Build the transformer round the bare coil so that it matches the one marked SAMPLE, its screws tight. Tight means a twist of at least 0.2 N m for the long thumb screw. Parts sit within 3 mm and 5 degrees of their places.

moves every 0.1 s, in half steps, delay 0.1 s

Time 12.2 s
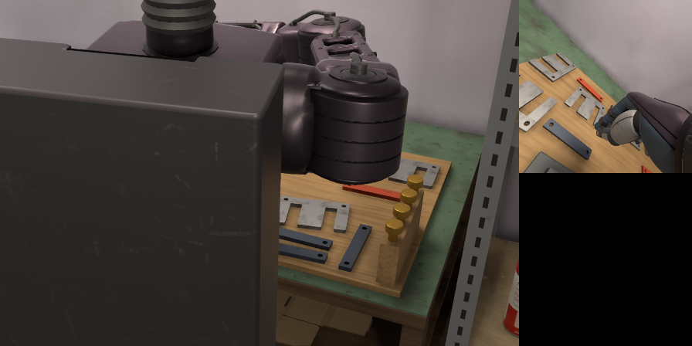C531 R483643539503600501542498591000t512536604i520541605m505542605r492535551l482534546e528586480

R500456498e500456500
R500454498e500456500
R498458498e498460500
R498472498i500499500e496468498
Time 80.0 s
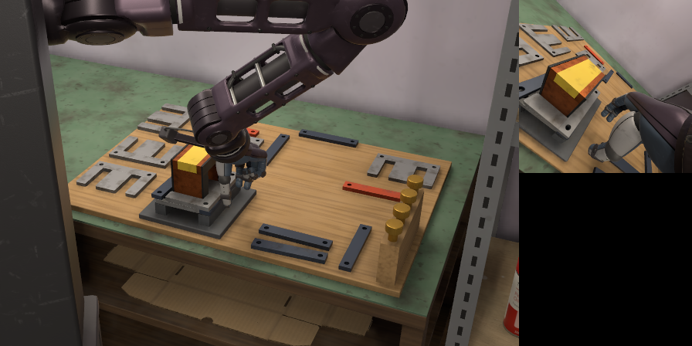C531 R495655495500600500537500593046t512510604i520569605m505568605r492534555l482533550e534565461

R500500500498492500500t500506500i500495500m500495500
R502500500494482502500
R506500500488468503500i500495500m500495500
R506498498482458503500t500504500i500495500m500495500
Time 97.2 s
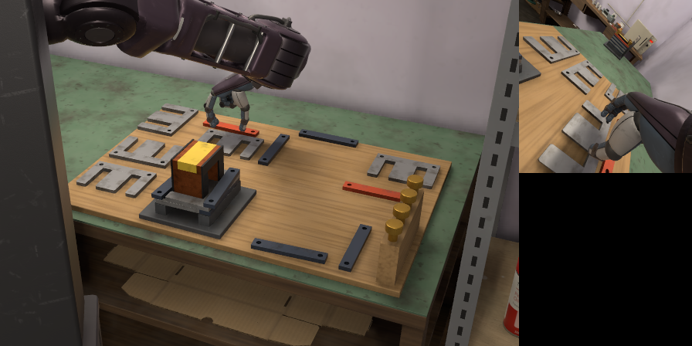C531 R488660565500600500406500535046t512510605i520568605m506569606r492534556l482532550e508597497

hold
hold
hold
R500498496
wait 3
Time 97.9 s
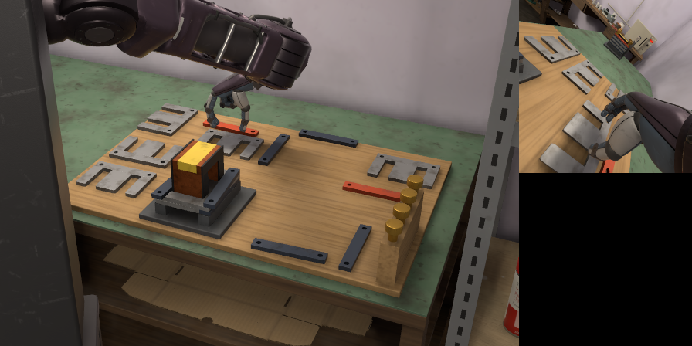C531 R488660565500600500406500535046t512510605i520568605m506569606r492534556l482532550e508597496

R498510496
R498522496
R498532496
R500536496
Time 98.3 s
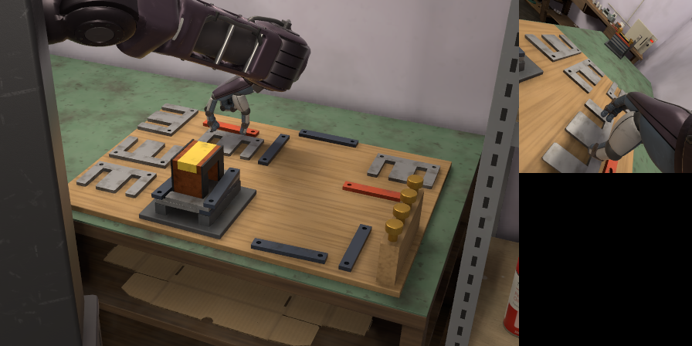C531 R488663565500600500406500535046t512510605i520568605m506569606r492534556l482532550e507598497

R500528496
R498518498
hold
hold
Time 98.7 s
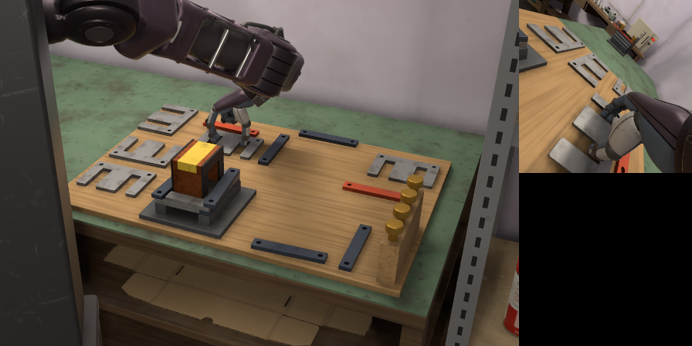C531 R488669565500600500406500535045t512510605i520568605m506568605r492534556l482532550e504601498

hold
Rt500506500i500495500m500495500
R500502498
Ri500495500
Rt501500500i500495500m500494500
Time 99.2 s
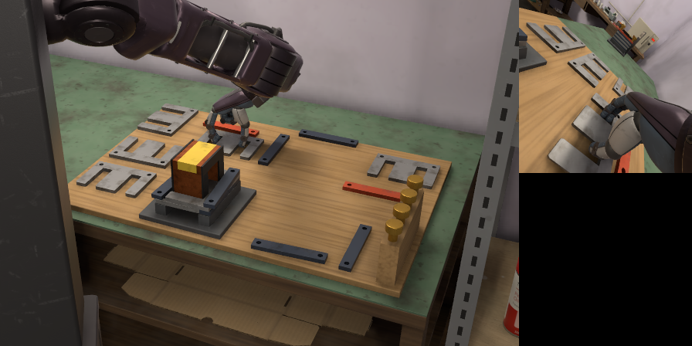C531 R488669565500600500406499535040t512513605i520565605m506567605r492534556l482532550e503601498

Ri500499500
Rt500501500m499499500
Rt500504499i500499499r500500499l500500499
Rr500500498
Rt500503500i500498500l500501499
Rm500498500l500501499
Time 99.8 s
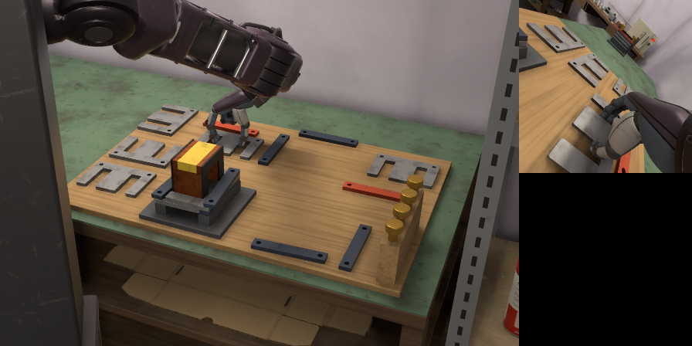C531 R489669564500600500406499535039t512514604i520564605m505567605r492534554l482533549e503601498

hold
hold
R500510498t500505499i499496499m500496499
R500516498t501516497i499491498m500491498r500501499l500500499
R500518498t502529492i498484497m499485496r500500498l500500498
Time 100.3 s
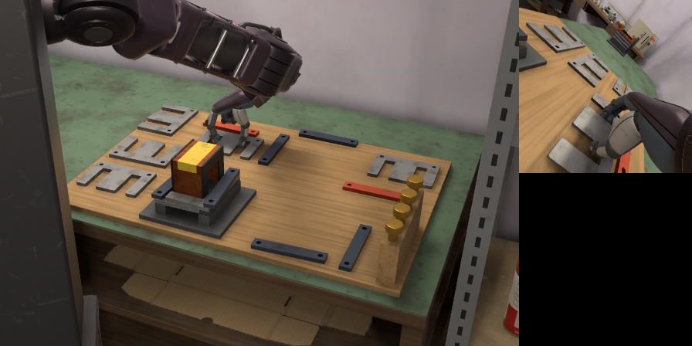C531 R489669564500600501406500535037t512514604i520564605m506564605r492534554l482533548e503601499

R498518498t504537487i498480495m499484495
R498518498r500500498l501500498
Rt504537486i498480495m500484495r500500498l501501498
R498516498t504537485i498479494m500483494r500500498
R498510498t504538485m499482494r500500498l500500498
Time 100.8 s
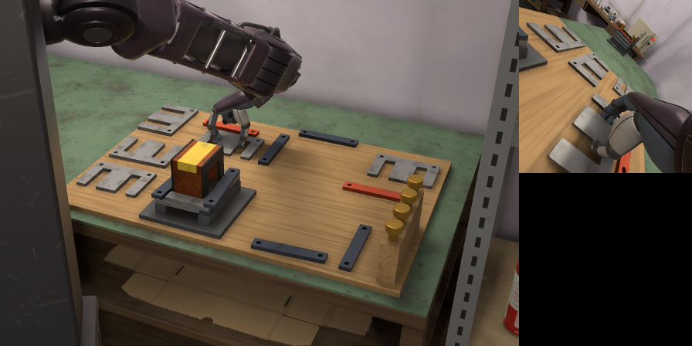C531 R489669564500600500406500535034t512516604i520563605m506562605r492534551l483534545e503601499

R498502498
R498496498i498478494r499501498l500500498
R498490498
R496484498500498500500
